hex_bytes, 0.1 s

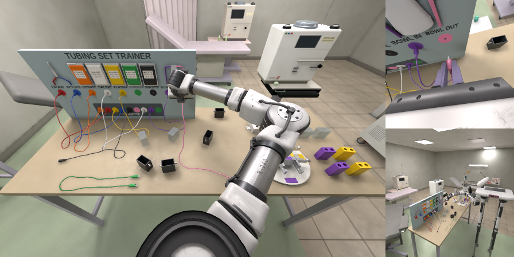R -53 411 633, 1 75 66, 100 0 -1, 11. Base. Head 0 45. Camera 627, 0 71 71, 100 0 0

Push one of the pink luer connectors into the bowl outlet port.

8557FD85481980F7FAFF3800800800800800
